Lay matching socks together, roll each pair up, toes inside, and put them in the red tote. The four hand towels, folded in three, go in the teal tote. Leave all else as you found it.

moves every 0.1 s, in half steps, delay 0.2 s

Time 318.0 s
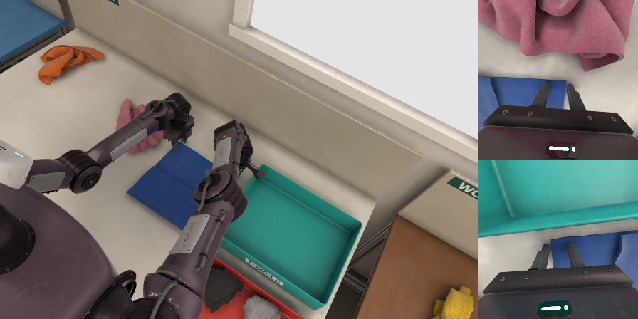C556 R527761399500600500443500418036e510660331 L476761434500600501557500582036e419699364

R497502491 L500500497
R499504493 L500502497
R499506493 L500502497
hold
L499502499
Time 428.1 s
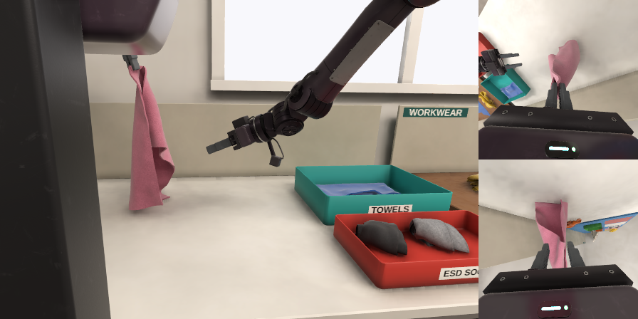C515 R484545449416542534463500407036e572457384 L430496468529596505416523549005e357421412

L496496494488492475500
L496496494488494473500
L494496494490494471500
L494494494492492471500
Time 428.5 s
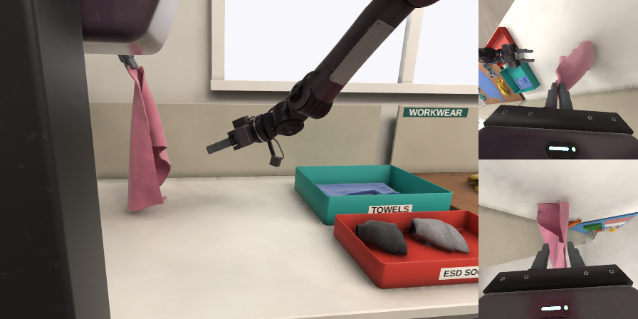C515 R484545449416542534463500407036e573457384 L430495467547588499420543541005e349427410

L496494494492492473500
L496496494492494473500e471530484
L496496494492494471500
L495496492492492471500
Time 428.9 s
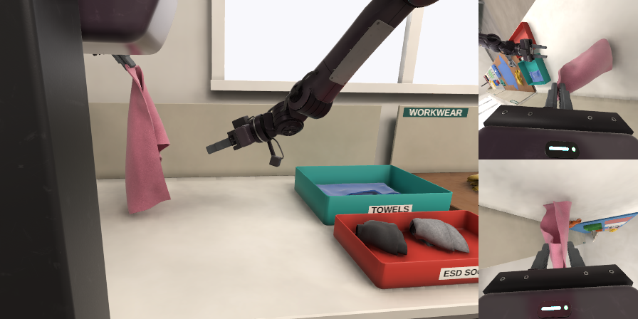C515 R484545449416542534463500407036e573457384 L429494467564576496429562534005e341435406

L495496492492492471500
L496496494492494473500
L496496494494494476500
L498496496497496484500
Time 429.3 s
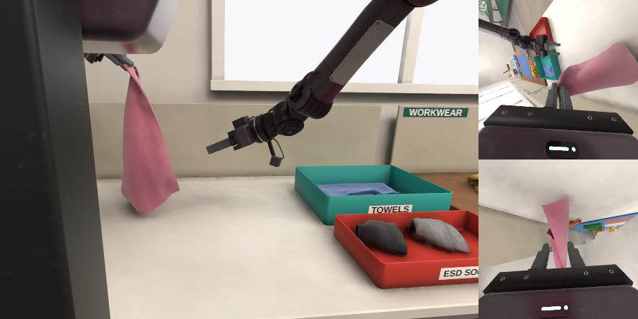C515 R484545449416542534463500407036e572457384 L428494466579561496442577526005e335443401

L500498496497498492500
L500498496
L500498496500500498500
hold
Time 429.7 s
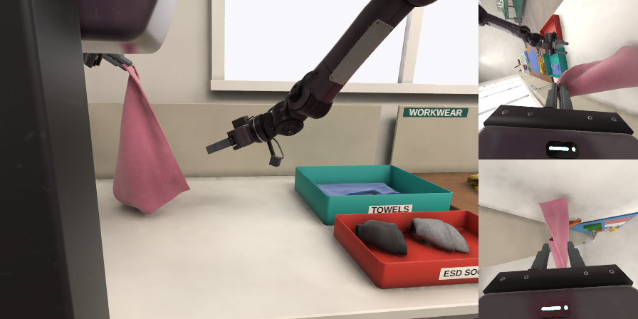C515 R484545449416542534463500407036e572456384 L428494466585553497449583522005e332448398

hold
hold
hold
hold
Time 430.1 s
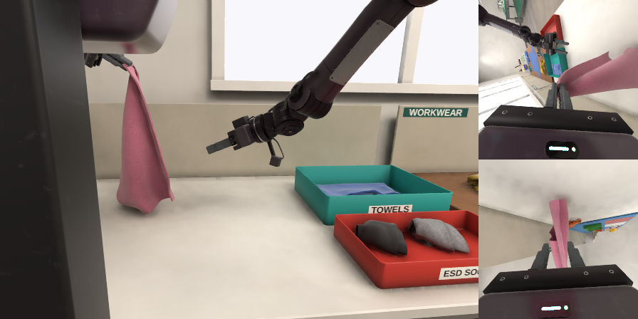C515 R484545449416542534463500407036e572457384 L428494466585552497450583523005e332449398

hold
hold
hold
hold
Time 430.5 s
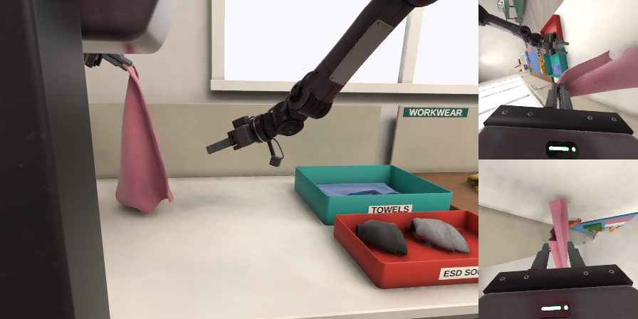C515 R484545449416542534463500407036e572457384 L428494466585552497450583523005e332449398

hold
hold
hold
hold
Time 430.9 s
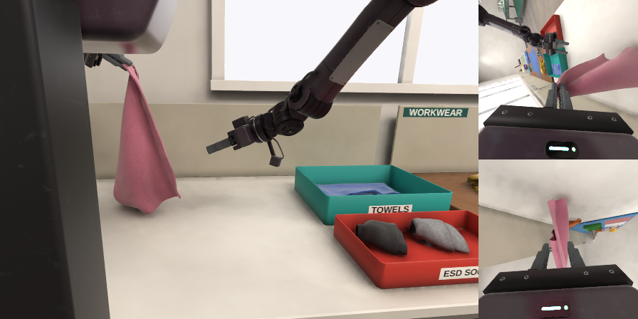C515 R484545449416542534463500407036e572457384 L428494466585552497450583523005e332449398

hold
hold
hold
hold
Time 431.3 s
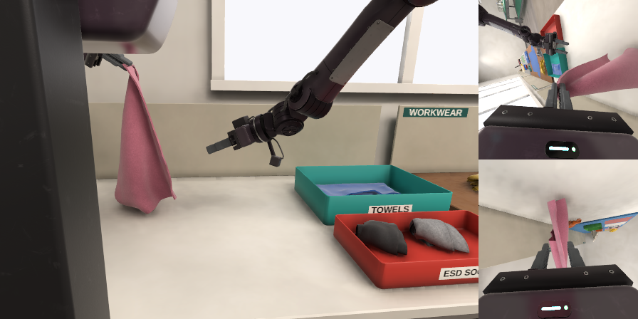C515 R484545449416542534463500407036e572457384 L428494466585552497450583523005e332449398

hold
hold
hold
hold
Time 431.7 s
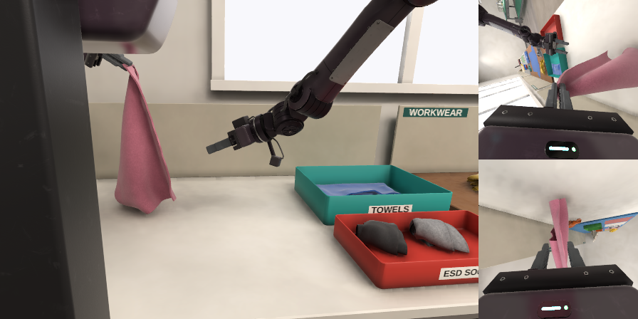C515 R484545449416542534463500407036e572457384 L428494466585552497450583523005e332449398

R498498500
R491500509500494500500
R482500521500486500500
R471500536500476500500
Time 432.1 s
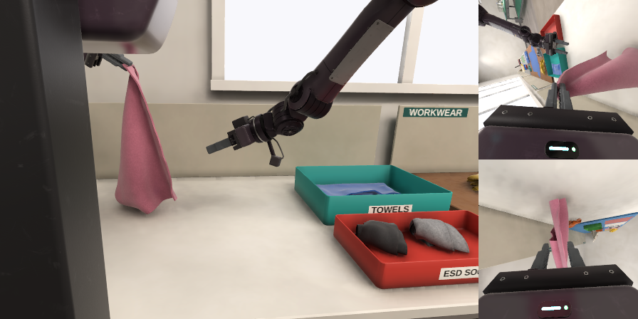C515 R484546449416542533463500407036e572457384 L428494466585552497450583523005e332449398

R461500547500470500500
R456500549500468500500
R451500548500468498500
R449500544500470498500
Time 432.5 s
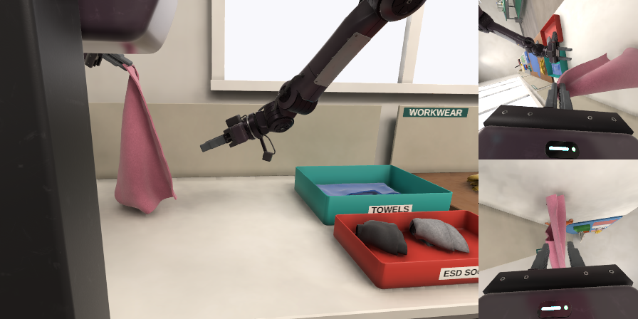C515 R477546458411542517482500402036e568460394 L428494466585552497450583523005e332449398

R445500540500472500500
R441500541500472500500
R441500539500474498500
R450498530500480498500
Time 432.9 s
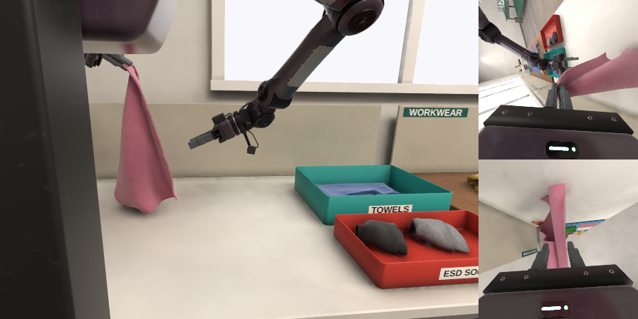C515 R466547468409542495505500400036e556464411 L428494466585552497450583523005e332449398

R463500519500486500500
R481498507502492500500 L500498496
hold
hold
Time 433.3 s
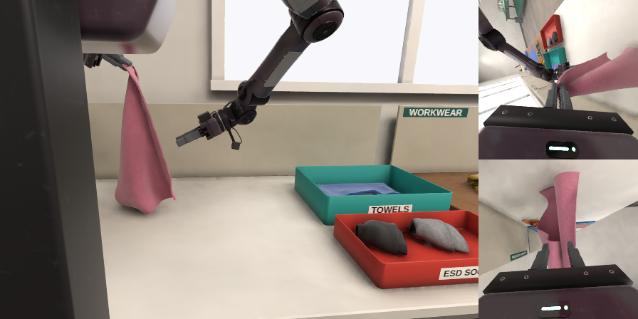C515 R456547475411542482519500402036e541466423 L428494466585552497450583522005e332449398

hold
hold
hold
R500500498
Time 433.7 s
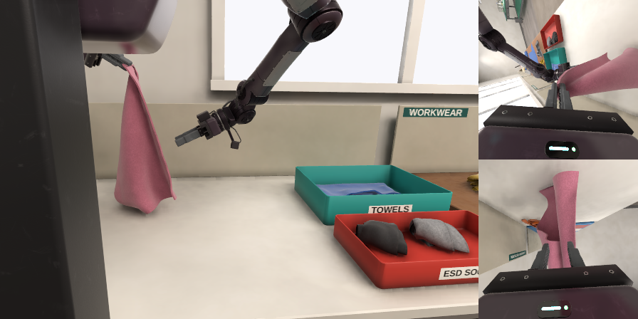C515 R456547475411542482520500402036e541466423 L428494466585552497450583523005e332449398

R502500498
hold
hold
hold
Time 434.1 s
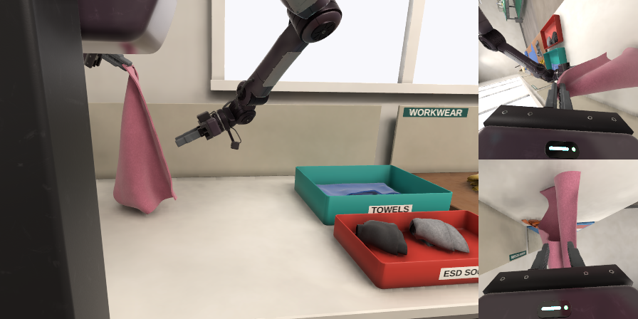C515 R456547475411542482520500402036e540466423 L428494466585552497450583523005e332449398

hold
hold
hold
hold
hold
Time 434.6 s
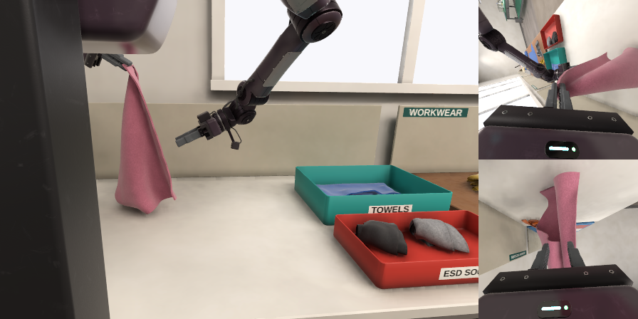C515 R456547475411542482519500402036e540466423 L428494466585552497450583523005e332449398

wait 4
R506498500500502494500 L499510488500498500500
R512498499501506488500 L496522478500494500500
R518498499503510480500 L491534467500492498500
R522500498504512474500 L489542455498494500500
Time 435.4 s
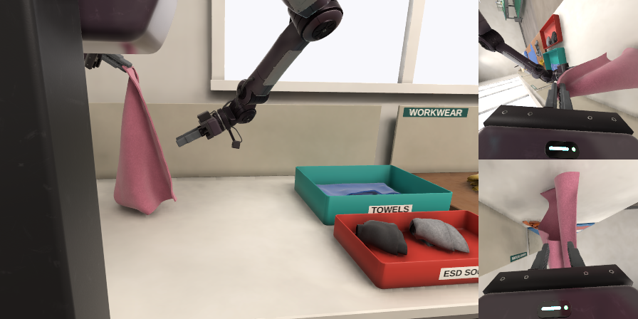C515 R457547475412545484518500402036e541465423 L428496465585553498449583522005e331449397

R524500496504510474500e510462501 L488544445
R522500494502510474500 L488542441498498502500
R520500495502512474500 L485542439496498502500e480504469
R519500493502510474500 L485542437496500504500
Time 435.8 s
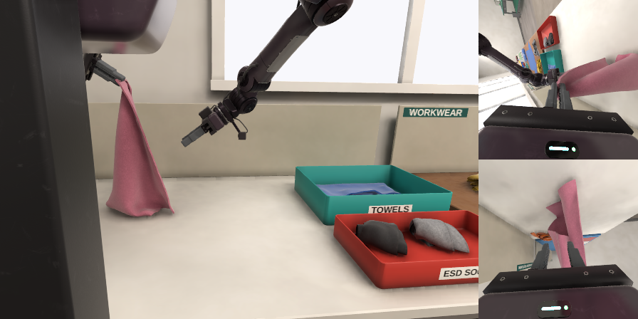C515 R462547475421561492510500401036e545458422 L426505455585553500448583519005e326453390

R517502491500510476500 L487540439496502504500
R513502491500510478500 L487544437496504504500
R513502491498508478500 L487546439496504506500
R513502489498506478500 L488546441499506508500
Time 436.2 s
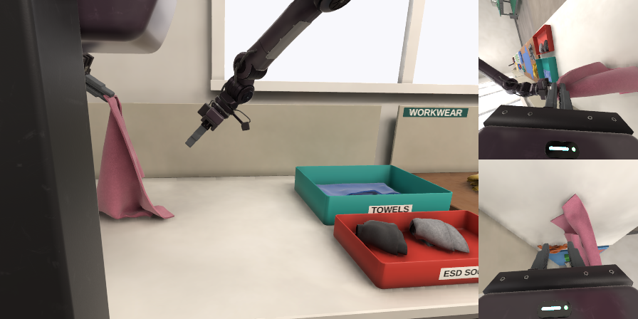C515 R465548474434575499501500400036e548451421 L423514442583556499445582517005e322455382

R511502489499508480500 L488546441499506508500
R511502489501508480500 L488544441496506506500
R511502487501508480500 L488546441497506508500
R511502485499508480500 L488548441497506508500
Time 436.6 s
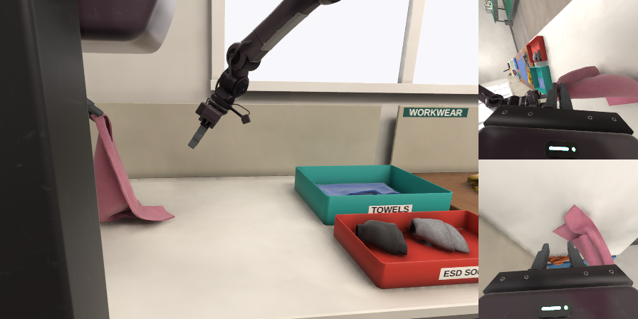C515 R468549472446584502495499400036e547448421 L420525429580560494442579519005e320456376

R509502485497508480500 L486548441497506508500
R507502485497508480500e479486516 L486548441499506510500
R505502486499508480500e475484516 L486546443499506510500e500504496
R505502482497508482500e477486516 L486548443497508510500
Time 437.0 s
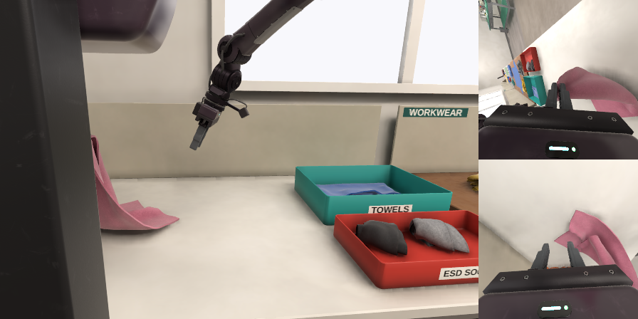C515 R470549470460591504489499401036e546445423 L417536416576564489438576520005e318458372

R505502482497508482500 L486548445497508510500
R504504480497508482500 L488550443497508512500
R504502480497508482500 L488550443497506512500
R503502480497508482500 L486548445497506510500
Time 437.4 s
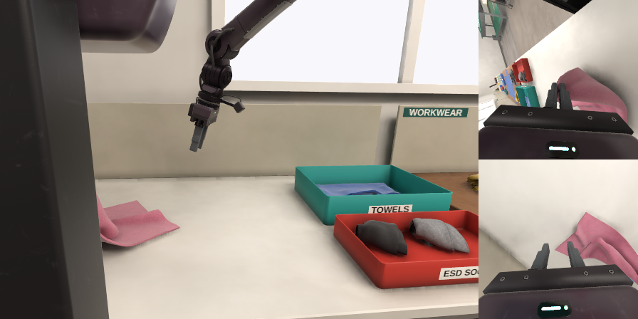C515 R471550466473596504482499402036e541442425 L414547404570569484434572522005e318459370

R501502482497508486500 L489538455499506508500
R501502486499506490500 L492526469498504506500
R501500492500502494500 L497514484
L500504494500502502500
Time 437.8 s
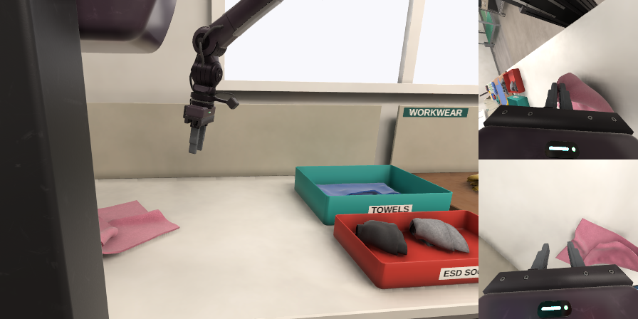C515 R471551463485599503476500403036e537441428 L412556394565573479430568524005e318461369

hold
hold
hold
hold
